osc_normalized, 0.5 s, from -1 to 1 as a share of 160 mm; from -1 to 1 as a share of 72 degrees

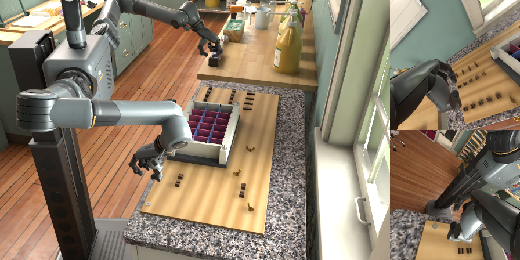R 318 -358 118, 0 2 -100, -84 55 1, 15, tips 17 24 108, 26 68 109, 6 44 75, -13 40 66. L 521 364 217, 0 0 -100, -100 10 0, 9, tips 17 -29 108, 25 -64 109, 6 -44 75, -13 -40 67. Base. Camera 475 -1245 874, -1 84 -55, 100 2 0

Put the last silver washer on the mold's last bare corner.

[-0.006, -0.027, -0.492, -0.001, -0.001, 0.008, 0.68, 0.000, 0.000, 0.000, 0.000, 0.000, 0.000, 0.000, 0.000, 0.000, 0.000, 0.000, 0.000, 0.000, 0.000, 0.000, 0.000, 0.000, 0.000, 0.81, 0.000, 0.000, 0.000, 0.000, 0.000, 0.000, 0.000, 0.000, 0.000, 0.000, 0.000, 0.000, 0.000, 0.000, 0.000]
